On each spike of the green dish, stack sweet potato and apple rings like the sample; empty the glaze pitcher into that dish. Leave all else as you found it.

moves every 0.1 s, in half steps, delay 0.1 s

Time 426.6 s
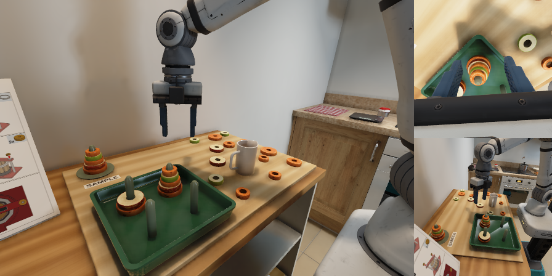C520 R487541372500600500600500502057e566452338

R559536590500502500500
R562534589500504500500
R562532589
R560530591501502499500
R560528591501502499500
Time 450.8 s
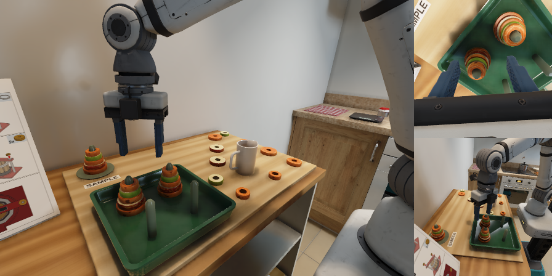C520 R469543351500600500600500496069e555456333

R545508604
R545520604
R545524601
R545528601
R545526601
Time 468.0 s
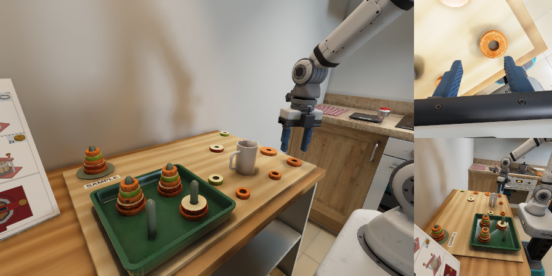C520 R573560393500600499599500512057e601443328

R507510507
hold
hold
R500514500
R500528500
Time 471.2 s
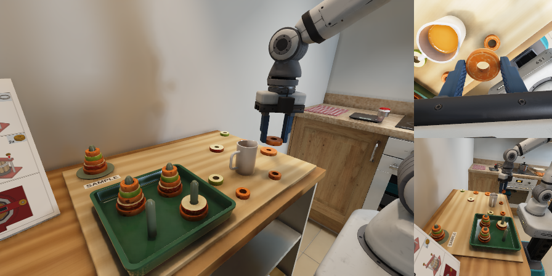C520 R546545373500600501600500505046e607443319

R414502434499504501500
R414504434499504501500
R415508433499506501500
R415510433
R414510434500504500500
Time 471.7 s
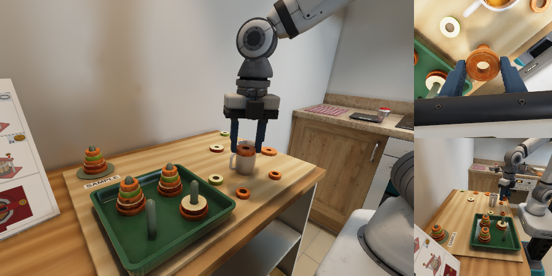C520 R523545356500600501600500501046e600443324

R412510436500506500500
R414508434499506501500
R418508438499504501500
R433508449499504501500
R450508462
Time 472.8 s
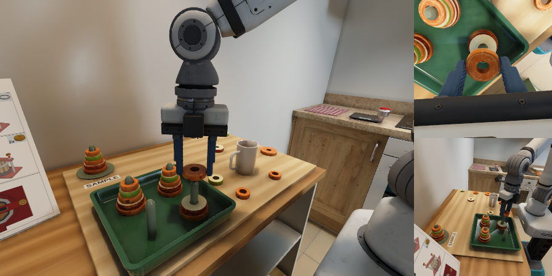C520 R497547336500600500600500496046e578447326

R500522497
R500536497
R500548500
R500554500
R501552501
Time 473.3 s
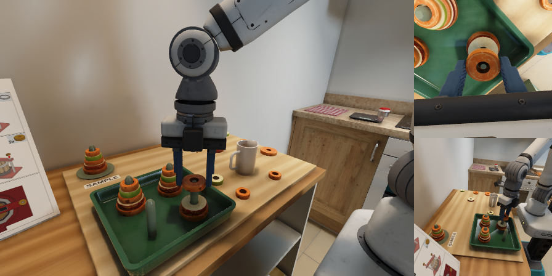C520 R497554335500600500600500496046e574448326

R500536500
R500520500500500500510
R500506500500500500508
hold
hold
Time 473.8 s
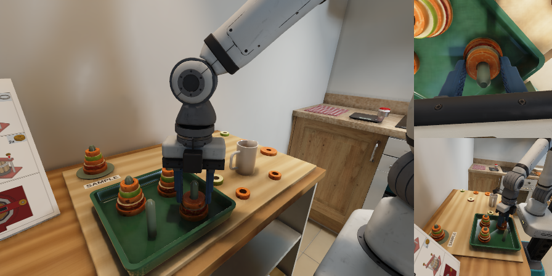C520 R497563335500600500600500496046e570449327

R500500500
hold
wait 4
R501480501500500500496
R503460508500502500500
R512454528500508500500
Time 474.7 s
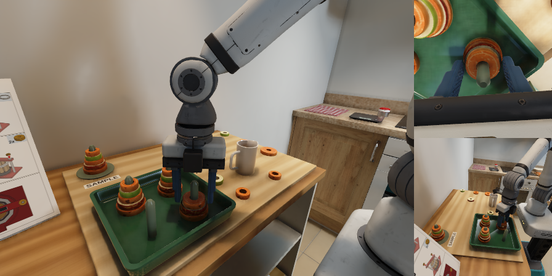C520 R497562336500600500600500496054e571449326

R523464551500514500500
R531480578500522500500
R541496595500526500500
R541520597500526500500
R539538590501526499500
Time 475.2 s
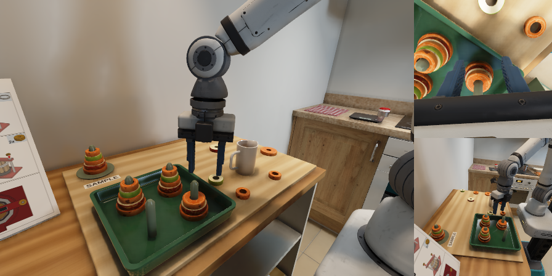C520 R503554351499600500598501481050e578447330

R530546571501520499500
R520540549501514499500
R511524524
hold
hold
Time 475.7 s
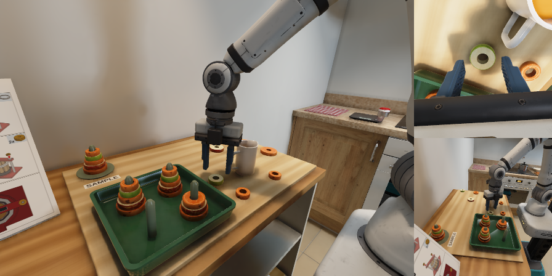C520 R510563367500600500594500466050e576448336

R500500500
R500502500
R500514497
R497526494
R497532497
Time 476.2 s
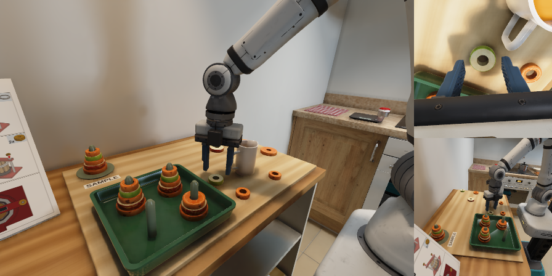C520 R510565367500600500594500466050e575448336

R499530499
R501518499
R501508499
hold
R500500500500500500486
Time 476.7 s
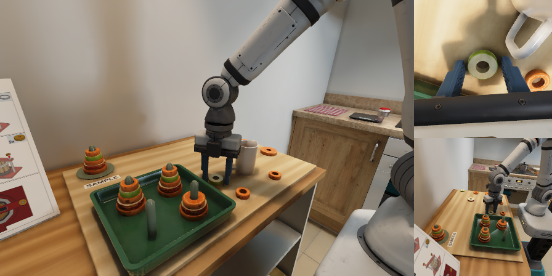C520 R510571366500600500594500466050e571450338

hold
hold
hold
hold
hold
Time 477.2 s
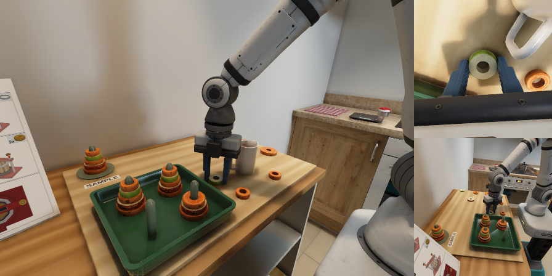C520 R510571366500600500594500466039e571450338

R499478499
R497454492
R490432475
R481420455
R472424436
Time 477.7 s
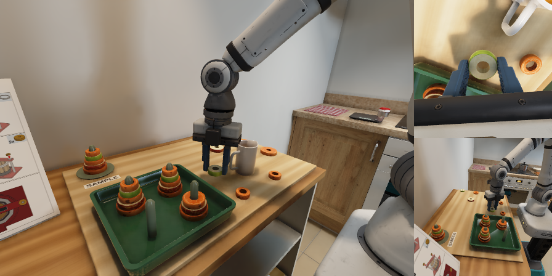C520 R508560363500600500594500466039e576448335

R466436419
R462456408
R461472407
R467488423
R476498443
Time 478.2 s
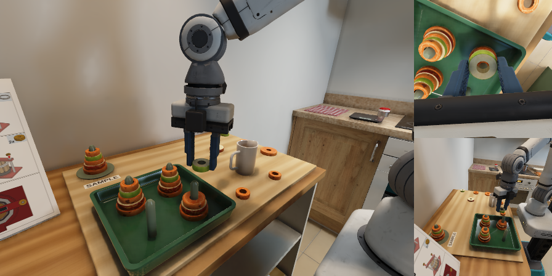C520 R499547341500600501594500466039e580446327

R487502469
hold
R500500500
hold
R500502500
R500510500
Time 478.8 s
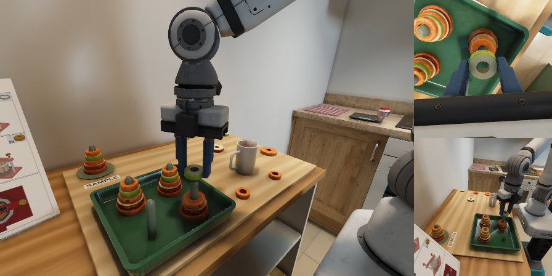C520 R497547336500600500594500466039e578447326

R500520500
R500530500
R500538500
R500540500
R500538500
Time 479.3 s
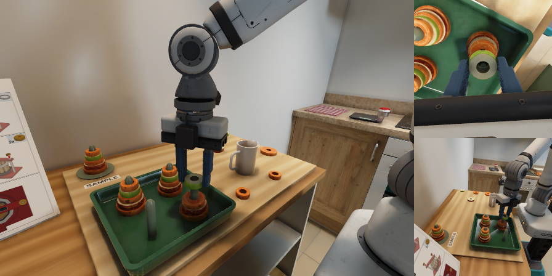C520 R497553335500600500594500466039e575448326

R500528500
R500516500500500500509
hold
R500502500
hold
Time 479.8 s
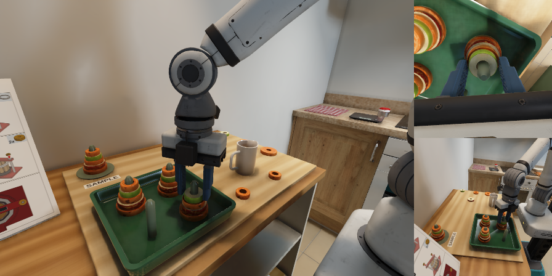C520 R497560335500600500594500466047e571449326

hold
hold
R500478500500500500497
R501458501
R510446504
R520448510
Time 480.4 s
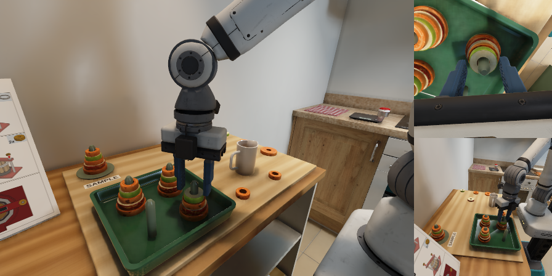C520 R497556336500600500594500466045e574448326

R541464524
R559486536
R572512542
R578532545500500500500
R575548545
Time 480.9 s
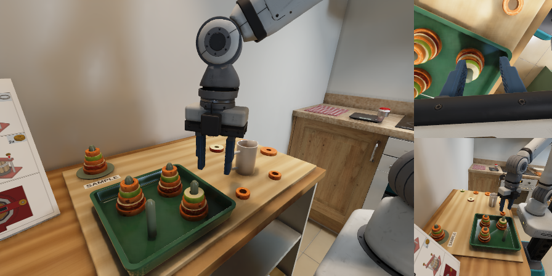C520 R509549342500600500594500466045e586445326

R568556541
R554552530
R538540521
R520522510
hold
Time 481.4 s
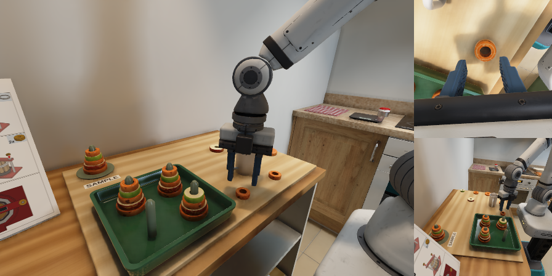C520 R525562351500600500594500466045e591444327

hold
hold
R500514503
R500528503
R501526501
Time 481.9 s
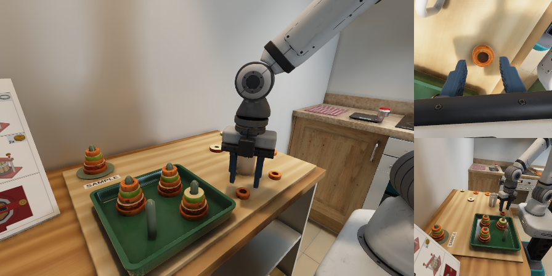C520 R526564352500600500594500466045e590444328

R500516500
R501516499
R500522500
R500516500
hold
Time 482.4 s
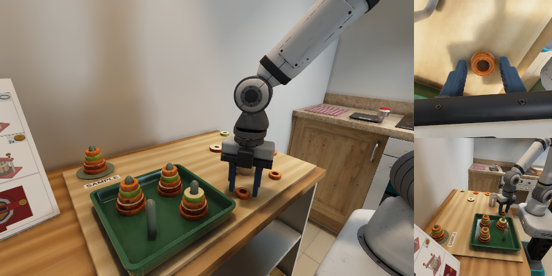C520 R526570352500600500594500466045e585445329

hold
R500500500500500500487
hold
hold
hold
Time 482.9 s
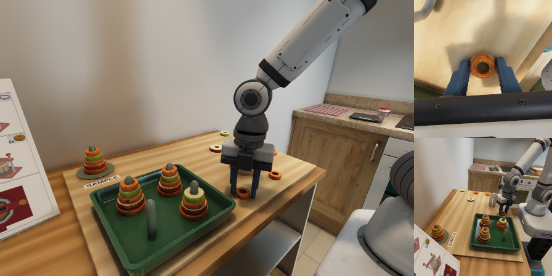C520 R526571352500600500594500466034e584445330

hold
hold
R496478499
R491452495
R478428485
R459418476
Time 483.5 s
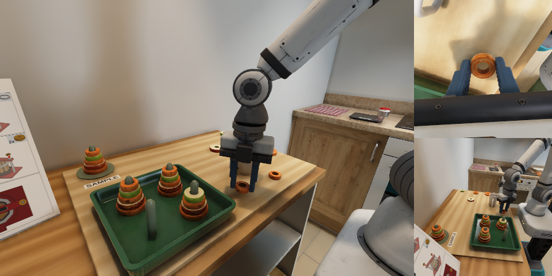C520 R524564351500600500594500466033e588445328

R439424466
R428438458
R417458451
R413476450
R425490458
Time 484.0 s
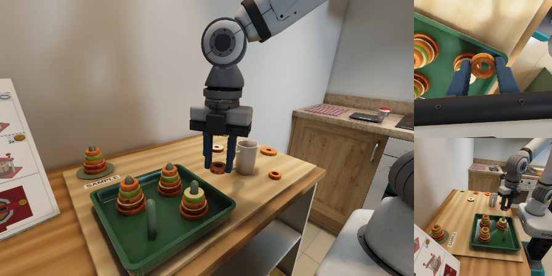C520 R506548341500600500594500466033e587445326

R445498468
R472500483
hold
hold
hold
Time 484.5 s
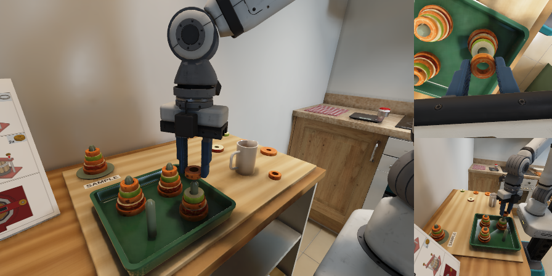C520 R497547336500600500594500466033e577447326

R500510500
R501522501
R501536501
R500544500
R500536500
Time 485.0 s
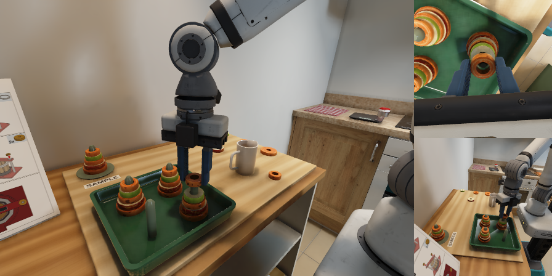C520 R497553336500600500594500466033e576447326

R500520500500500500509
R500506500
hold
hold
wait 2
R503480503500500500528
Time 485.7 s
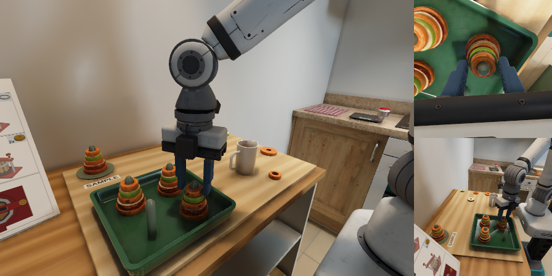C520 R497557336500600500594500466042e573448326

R509458511
R525444532
R542444552
R555452570500500500500
R563464580
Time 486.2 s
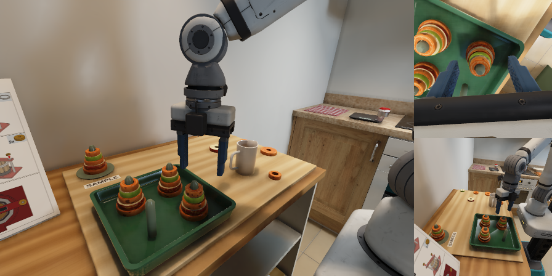C520 R502547342500600500594500466071e582446327

R566478585
R567488589
R567498589
R569504588
R569510588
